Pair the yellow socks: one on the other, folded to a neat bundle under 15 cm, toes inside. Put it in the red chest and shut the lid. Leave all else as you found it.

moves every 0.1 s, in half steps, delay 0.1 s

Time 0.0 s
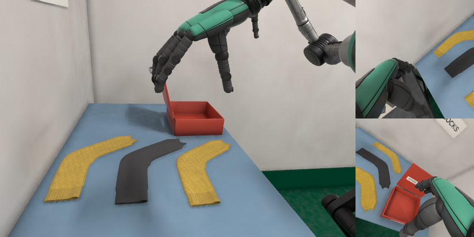C522 R558501472501600500400501493096t515488623i521606624m504606625r487607622l472604602e642510483 L510520345500600500600500508096t515512623i521394624m504394625r487393622l472396602e577506281

hold
B502496498
B505487492
B510473484
B515460476
B520450470
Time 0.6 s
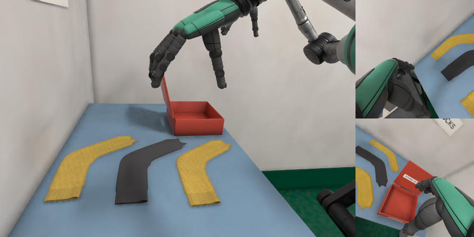C522 R560500479500600501400500496096t515488623i521606624m504606625r487607622l472604602e643510488 L508520354499600500600501505096t515512623i521394624m504394625r487393622l472396602e573506287

B522443465
B523439463
B522439464
B521443466
B519450470
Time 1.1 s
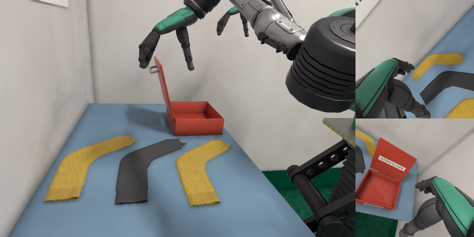C522 R562501520501600500400501509096t515488623i521606624m504606625r487607622l472604602e646510516 L496520403500600500600500492096t515512623i521394624m504394625r487393622l472396602e554506325

L502498496 B515461476
B510473484
B505487492
hold
hold
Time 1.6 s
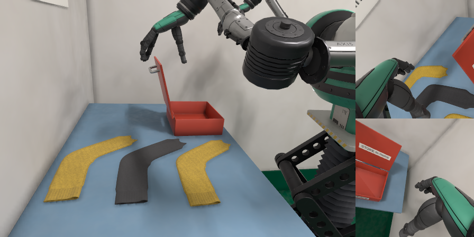C522 R566502541501600499401501515096t515488623i521606624m504606625r487607622l472604602e651510533 L493520428500600499599500486096t515512623i521394624m504394625r487393622l472396602e544506350

hold
R500500503
hold
hold
hold
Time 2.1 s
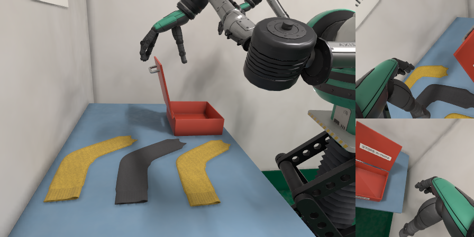C522 R567501540501600500401501515096t515488623i521606624m504606625r487607622l472604602e651510533 L493520427500600500599500486096t515512623i521394624m504394625r487393622l472396602e544506349

hold
R500502497e496508501 L500504497e500510503
R498516501e484528502 L498518501e498538511
R497536502e474554502 L498536504e496570518
R497550502499500498500e468574501 L497552502499500498500e494588522
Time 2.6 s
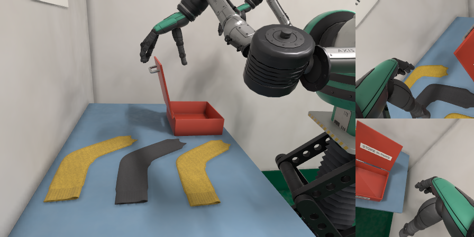C522 R567503539501600500401501515096t515488623i521606624m504606625r487607622l472604602e650513533 L493523426500600500599500486096t515512623i521394624m504394625r487393622l472396602e544509350

R496560501e467582499 L497562500e494594519
R497554500e469578498 L498556497e495586516
R500544500e473566500 L502544499500500500500e493574515
R502536499e473560500 L502536499e492566516
R503538500e471560501 L503538500e490566517
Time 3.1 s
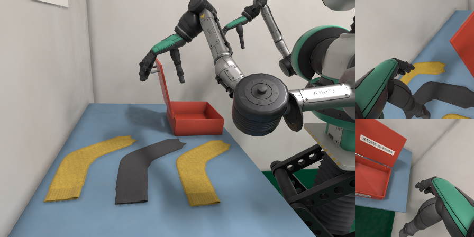C522 R566517540501600500401501515096t515488623i521606624m504606625r487607622l472604602e642531532 L492536426500600500599500486096t515512623i521394624m504394625r487393622l472396602e543531355

R503538500e467564502 L500536500e491570522
R502528499e464556504 L502526499500500500500e489566526
R503510498501500502500e470536503 Le496544525
Re483514500
L503492500
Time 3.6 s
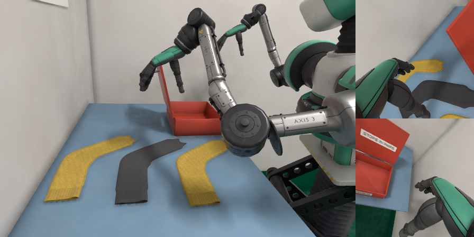C522 R566523540501600500401501515096t515488623i521606624m504606625r487607622l472604602e634545533 L492543426500600500599500486096t515512623i521394624m504394625r487393622l472396602e541547360

hold
hold
L497504500500500500500
R490518493t500505501i500495501m500495500r500495500l500497502 L494506492t500495501i500505501m500505500r500505500l500503502
R471552477500504500500t500510501i500490501m500489500r500489500l500492504e512528489 L484512475501498502500t500490501i500510501m500511500r500511500l500508504e497500470
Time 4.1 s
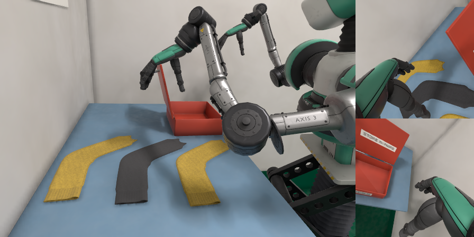C522 R566523539501600500401501515096t515488623i521605624m504606625r487607622l472604602e633545533 L493542426500600500599500486096t515512623i521395624m504394625r487393622l472396602e541547360

R454582462500506500500t500511501i500488501m500488500r500488500l500491504 L473520463501496502500t500489501i500512501m500512500r500512500l500509505e494496452
R447594455500506500500t500513500i500488500m500488500r500488500l501492504 L468524457t500487500i500512500m500512500r500512500l501508504e495492446
R446592453500506503500t500512500i500489500m500488500r500488500l501494503 L468524457500496500500t500488500i500511500m500512500r500512500l501506503e499496451
R446592453500508503500t500512500i500489500m500488500r500488500l500491502 L468522457501496502500t500488500i500511500m500512500r500512500l500509502e504502458
R446588448500508503500t500513500i500489500m500488500r500488500l500490502 L469522458501496502500t500487500i500511500m500512500r500512500l500511501
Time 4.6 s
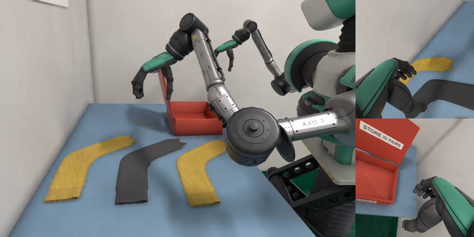C522 R555544530500600500402500520065t515507624i521586626m504587625r488587622l473592608e636555529 L486547417499600500599501489065t515493624i521414626m504413625r488413622l473408608e540546350

R448582439501506502500t500512500i500489500m500488500r500488500l500489500 L468522457500496503500t500488500i500511500m500512500r500512500l500512500
R448572426501506502500t500510500i500488500m500488500r500488500 L468524457498496501500t500490500i500512500m500512500r500512500l500512500
R450558415500508503500t500508500i500494500m500495500r500495500l499497498 L468526457500496500500t500492500i500505500m500505500r500505500l500506500
R453542403500508503500t500502500i500495500m500496500r500496500l499494499 L468524457501496502500t500498500i500505500m500504500r500504500l500506500
R456528393500508503500t500503500m500498500l500495500 L468524457501496502500t500497500m500502500
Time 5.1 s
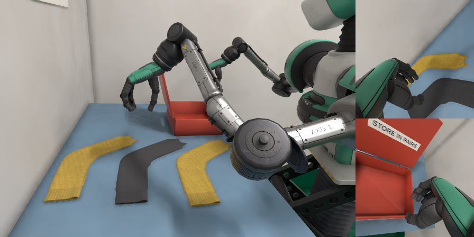C522 R542562512500600501403499526034t515522624i521571626m504572625r488572622l472578609e637557528 L478553406498600500600502492035t515478625i521428626m504428625r488428622l473425609e542548342

R465518399t500505499i500495499m500497499l500495500 L472520461498496501500t500495499i500505499m500503499
R476510423498506501500t500501500i500499500m500499500 L477516469500496500500t500499500i500501500m500501500
R484504445498506501500t500501500i500501500e456466510 L485512479t499500500
R486500453t500499500e444532492 L487510482501498502500t500501500
R482502446498504501500 L486510481
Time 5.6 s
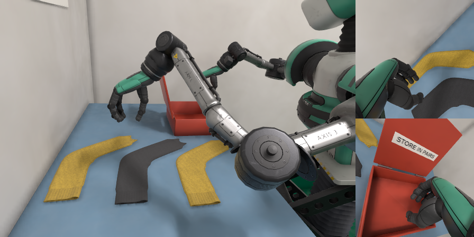C522 R535566492499600501405499531029t515525624i521569625m504570625r488570622l472572609e626539535 L472557398498600500600502495030t515476624i521431626m504431625r488430622l473428609e544550338

R475504426 L479516471498496501500
R470504403501506502500 L472520461498496501500
R467506388501508502500 L468524457501496502500
R466506386501508502500e381538426 L467522455501496502500
R466506386501506502500e392514428 L469522458501496502500
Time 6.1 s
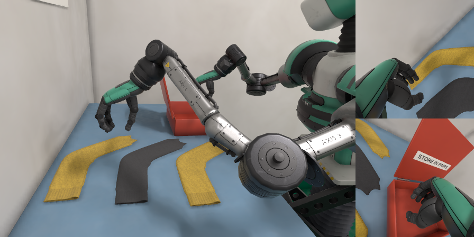C522 R528568470498600501407498536030t515525624i521569625m504570625r488570622l472572609e601557524 L465562389496600500600504498030t515475624i521431626m504431625r488430622l473428609e545552334

R467506388500506503500e401506424 L469522458500496503500
R462508391498508501500e408504419 L471524457500496503500
R451510397500508500500e415486421 L468524457500496500500
R434510410500508500500e425470429 L466524458500496500500
R417510427500508503500e437472432 L468524459501496502500
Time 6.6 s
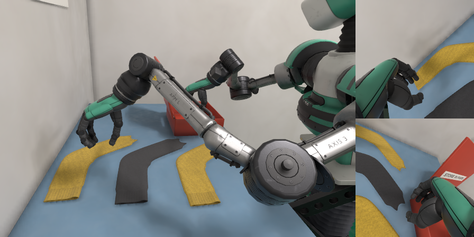C522 R517570442498600502409497542030t515524624i521569625m504570625r488570622l472572609e576558503 L457568379496600500600504501030t515475624i521431626m504431625r488430622l473428609e547552330

R402512451500508503500e452480438 L470528463500496503500
R391512473498508501500 L469530468500496503500
R385510495498508501500 L469530475
R382512508498506504500 L473532483
R382514515498506504500 L476532491
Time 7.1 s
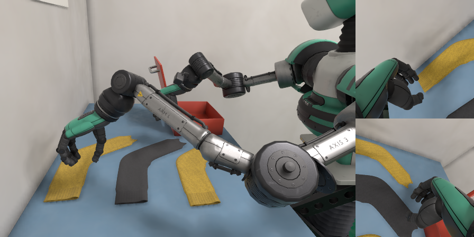C522 R492573433498600503412497548030t515524624i521569625m504569625r488570622l472572609e563552487 L449575370495600500600505504030t515475624i521431626m504431625r488430622l473428609e547553330

R386518517498506504500 L476534495
R399530518500506503500e481476454 L478536497
R414546518e485482459 L476534498
R433560520 L477534499
R448564521 L478532501
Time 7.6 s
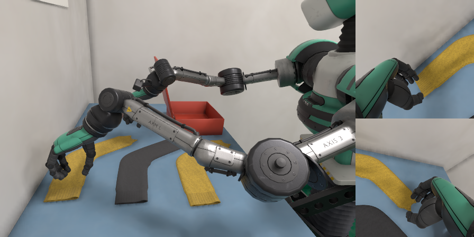C522 R466580437497600503414496552030t515524624i521569625m504569625r488570622l472572609e557546474 L443584369495600500600505504030t515475624i521431626m504431625r488430622l473428609e546553334

R472546516 L487522499
hold
hold
hold
R500502503
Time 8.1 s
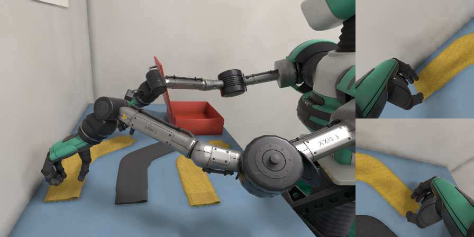C522 R461588439496600503414495552030t515524624i521569625m504569625r488570622l472572609e557546470 L441588369494600500600506504030t515475624i521431626m504431625r488430622l473428609e545553336

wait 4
R500498500 L501498502
hold
hold
hold
R502522503498502501500 L503518500500498500500
R505546506 L504538499500496500500
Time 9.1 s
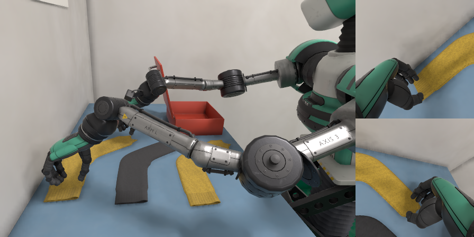C522 R461588439496600503414495552030t515524624i521569625m504569625r488570622l472572609e557547471 L441588369494600500600506504030t515475624i521431626m504431625r488430622l473428609e545553336

R506556508 L506548498499496498500
R504546505 L503538498500496500500
R501536502501500502500 L502532499
R502528499 L502528499
R502516499 L501516502
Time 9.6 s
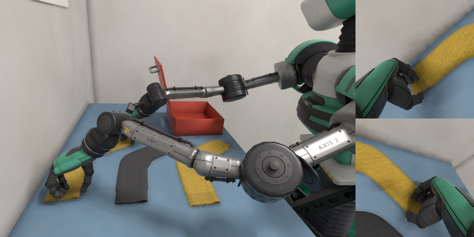C522 R462599440495600502415495552030t515524624i521569625m504569625r488570622l472572609e559552471 L441597368495600500600505507030t515475624i521431626m504431625r488430622l473428609e547557337

hold
R498510501 Lt500501501
Rt500498501 L499510498i500499500
Rt500498501
R498510501t500502501i500495500m500495500r500495500l500495500 Lt500497500i500506500m500505500r500505500l500505500
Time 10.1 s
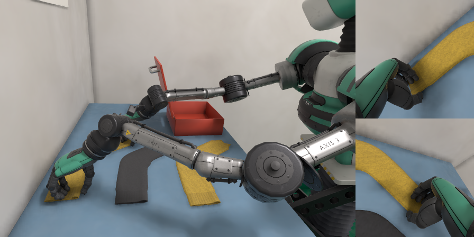C522 R462600440495600502415494552029t515526624i521570625m504569625r488570622l472572609e559552470 L442598369494600500600506507029t515474624i521431626m504431625r488430622l473428609e547557337

R495510504t500503501 L494512499t500496500i500506500
R494510505t500504500i500495500m500495500r500495500l501495500 L492512499t500496500i500506500m500505500r500505500l500505500
R492512506t500506500i500495500m500495500r500495500l501495500 L490512497t500495500i500506500m500505500r500505500l500505500
R490512507t500507499i500495500m500495500r500495500l500495500 L490512497t500494500i500506500m500505500r500505500l500505500
R490512507i500494500m500495500r500494500l500495500 L489512498t500494500i500507500m500505500r500505500l500505500
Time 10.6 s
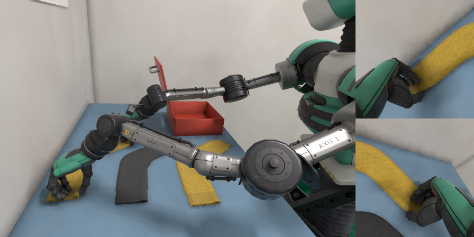C522 R461600440495600502415495552020t514527625i521563626m504562625r488563622l473565609e559552470 L441598369494600500600506507020t515473625i521439626m504438625r488437622l472435609e546557338

R490512507t501507500i500494500m500495500r500494500l500495500 L490512500t500494500i500507500m500505500r500505500l500505500
R490512507i500494500m500495500r500494500l500495500 L490512500t500493500i500507500m500505500r500505500l500505500
R490510507t500506500i500494500m500495500r500494500l500495500 L492512499t501492499i500507499m500505500r500505500l500505500
R490512507t500508500i500494500m500495500r500494500l500495500 L490512497t501491499i500508498m500505500r500505500l500505500
R492512506t500508499i500493499m500495500r500494500l500495500 L490512497t501492499m500505500r500505500l500505500
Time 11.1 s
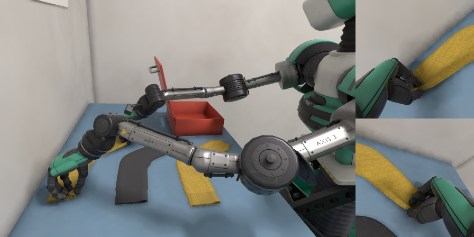C522 R460600441495600502415494552006t515533625i521554626m504554625r487554622l472557609e558551469 L439598368494600500600506507004t515466625i521449626m504446625r488445622l472443609e545555340

R495512506t500508499i500494498m500495500r500494500l500495500 L492512499t500493500m500505500r500506500l500505500
Rt500509499m500495500l500495500 L494512499499500498500t500491499m500505500r500506500l500505500
Rt500509499m500496500l500496500 Lt501488497i499505498m500503499l501504500
R497502502t500510499 L497504500t503473489i498513494m500507496
R498486504t501512496i499496499m500498499 L497488500t505461480i497521490m501510494
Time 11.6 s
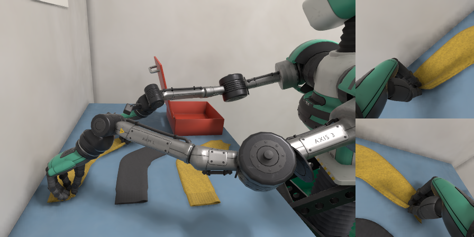C522 R459599442495600502415494552000t515537626i521550625m504548626r487547622l472550609e558550468 L438598368495600500600505507000t515464626i521450626m504451626r488453622l472450609e545554341

R500464503t503526489i498488495m501493496 L499466498t506458478i498524488m501511494
R504444499t505538480i498480491m501489494 L505442496
R512432496t506537479i498477489m501489494e495476516 L512428496t506460478i497523488
R516426495e494474519 L515424494
R514440495 L512440493
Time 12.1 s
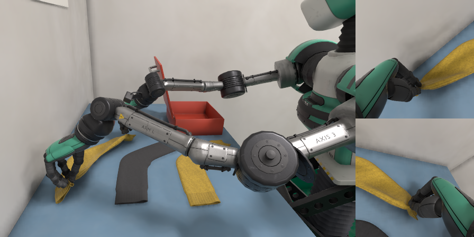C522 R460588442495600503415494552000t514548623i521550626m505548626r487547622l472549609e557548471 L439586368495600499600505507000t513461625i522451625m504450626r488453622l473451609e544553339

R508470497 L506470495
R502492499
Rt502495502i499500500m500503500r500504500l500502500 Lt507462479
R500500500l501504500
hold
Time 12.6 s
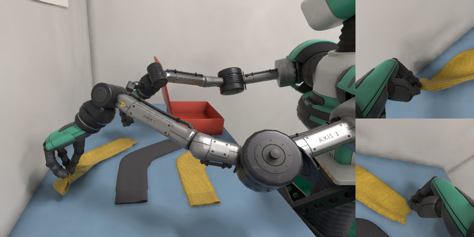C522 R461582441495600503415494552000t514546624i521552626m504549626r487548622l472550609e557545473 L440581367495600499600505507000t513460624i522452625m503450626r488453622l473451609e544551336

Rt502505498i499495498m500499499l500502500
Rt502506498i500494498
Rt501505498i500495498
Rt501501499i500496498m500500499
Rt501498500i500498499m500501500
Rt501499500m500500499
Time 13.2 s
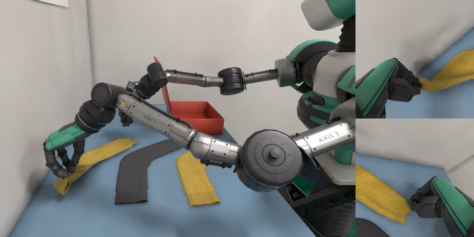C522 R461582441495600503415494552000t514546623i522552626m503550625r487551622l472553609e557545473 L440581367495600499600505507000t513460624i522452625m503449626r488453622l473451609e544551337

Rt501500499i500497499m500499500
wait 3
Rt500501500
hold
Rt500499500i500499500m500502500r500502500l500502500
Rt500490501i500507501m499509501r500508500l499507500
R501496502t500481501i500513501m499519502r500516501l500511500
R501492502t500479501i500518500m500517500r500512500l500514500
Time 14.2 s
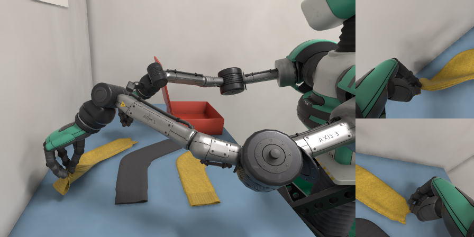C522 R461582441495600503415494552000t514540623i523555626m503555626r487555622l472557609e557545473 L440581367495600499600505507000t513460624i522452625m503449626r488453622l473451609e544551337

R503506488500494500500t500486500i499513499m501511499r500508499
R507536462500480500500t500494500m501504499r500506499l501508500
R507548455500476500500i499502500
R504530475500484500500
Rt501501501i500499500l500501500
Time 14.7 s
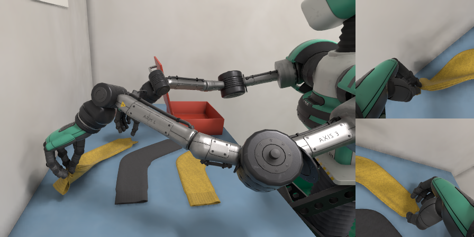C522 R462588435495600502409495542032t514523624i522571626m503570625r487569622l473571609e558548472 L440581367495600499600505507000t513460624i522452625m503449626r488453622l473451609e544551337

R501498502
hold
hold
Rt500501500i499499500
hold
R500498500
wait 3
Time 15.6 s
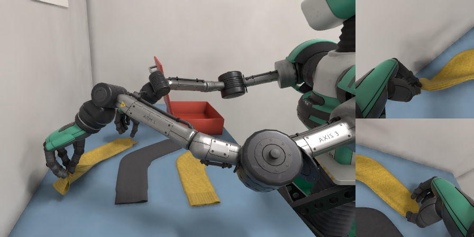C522 R462588435495600502409495541030t515524625i521569626m503570625r487570622l473572609e558548472 L440581367495600499600505507000t513460624i522452625m503450626r488453622l473451609e544551337

R500524500
R500546500
R502554499
R499542498500500500500
R500532500
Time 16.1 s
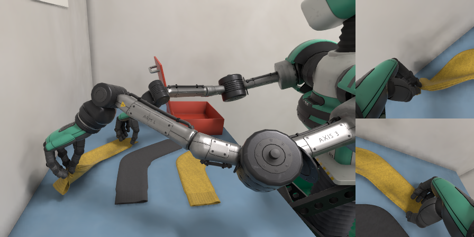C522 R462596435495600502409495541030t515524625i521569626m503570625r487570622l473572609e559551471 L440581367495600499600505507000t513460624i522452625m503450626r488453622l473451609e544551337

R502526499
R502516499
hold
Rt501499500
hold
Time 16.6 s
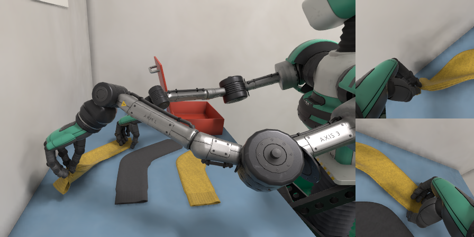C522 R462600435495600502409495541029t514525624i521569626m503570625r487570622l473572609e559553470 L441580367495600499600505507000t513460624i522452625m503450626r488453622l473451609e544551337

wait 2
R498508504t501503501i500494500m501495500r500495500l500495500
R495508504
R494508505t501504500i500493500m500495500r500495500l500495500
R492510506t501507500i500493500m500495500r500495500l500495500
R492510506i500493500m500495500r500495500l500495500
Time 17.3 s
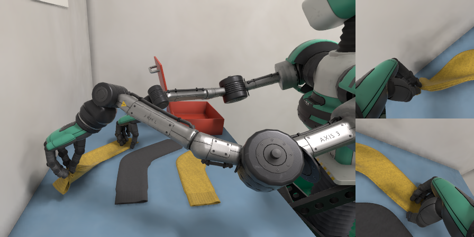C522 R462600435495600502409495541025t514524625i521563626m504565625r487565622l473567609e559552470 L441580367495600500600505507000t513460624i522452625m503450626r488453622l473451609e544551337

R492510506t501507500i500493500m500495500r500495500l500495500
R492510506t501508499i500493499m500495500r500495500l500494500 L498500501
R492510506t501509499i500493499m500495500r500495500l500494500
R492510506t500508499i500493499m500495500r500495500l500494500
R492510506t500507499m500495500r500495500l500494500
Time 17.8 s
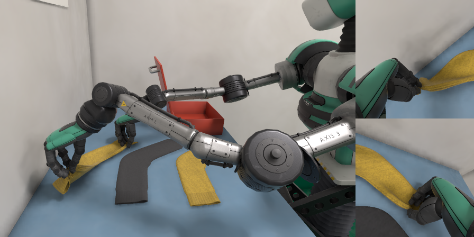C522 R460600435495600502409495541008t515532625i521553626m504557625r487557622l472558610e558551468 L441580367495600500600505507000t513460624i522452625m503450626r488453622l473451609e544551337

Rt500506500i500496499m500495500r500495500l500494500
R496508505t500506500m500495500r500494500l500494500
Rt500507499m500495500r500494500
R498506504t500510499m500496500
R501492504
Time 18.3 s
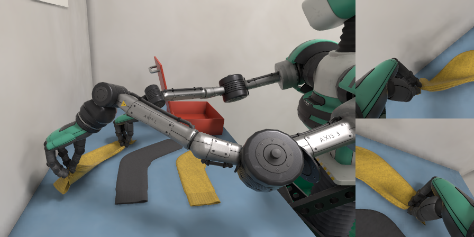C522 R459600436495600502409495541000t515535626i521549625m504549626r487549622l472550610e558551468 L441580367495600500600505507000t513460624i522452625m503450626r488453622l473451609e544551337

R501474504t501512497i500496499m500497499
R500452503t503526490i499487495m501493496e493478510
R500438500t505536481i498481491m501489494e490470510
R502428499t506538478i496479489m501489493
R502430499t505534480
